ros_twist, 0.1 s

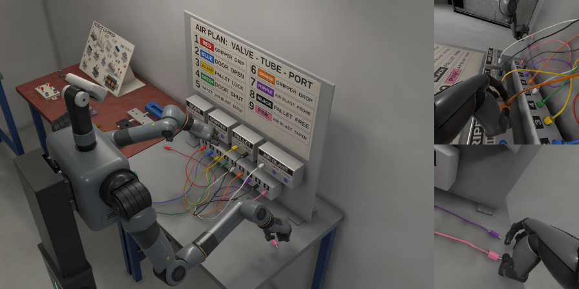R 571 -365 49, 1 1 -100, 90 -44 0, 9, tips 17 29 107, 26 64 109, 6 44 74, -13 40 67. L 613 86 214, 65 6 -76, -27 95 -16, 1, tips 16 -33 107, 25 -57 109, 6 -45 63, -14 -43 56. Base. Camera -334 -1164 1485, 47 61 -63, 79 -61 0

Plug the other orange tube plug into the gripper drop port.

right_twist: {linear: {x: 0.000, y: 0.000, z: 0.000}, angular: {x: 0.00, y: 0.00, z: 0.00}}
right_gripper: {position: 0.009}
right_thumb: {thumb_x: 0.000, thumb_y: 0.000, thumb_z: 0.000}
right_index: {index_x: 0.000, index_y: 0.000, index_z: 0.000}
right_middle: {middle_x: 0.000, middle_y: 0.000, middle_z: 0.000}
right_ring: {ring_x: 0.000, ring_y: 0.000, ring_z: 0.000}
left_twist: {linear: {x: 0.016, y: -0.005, z: -0.020}, angular: {x: 0.00, y: 0.00, z: 0.00}}
left_gripper: {position: 0.000}
left_thumb: {thumb_x: 0.000, thumb_y: 0.000, thumb_z: 0.000}
left_index: {index_x: 0.000, index_y: 0.000, index_z: 0.000}
left_middle: {middle_x: 0.000, middle_y: 0.000, middle_z: 0.000}
left_ring: {ring_x: 0.000, ring_y: 0.000, ring_z: 0.000}
cmd_vel: {linear: {x: 0.000, y: 0.000}, angular: {z: 0.00}}
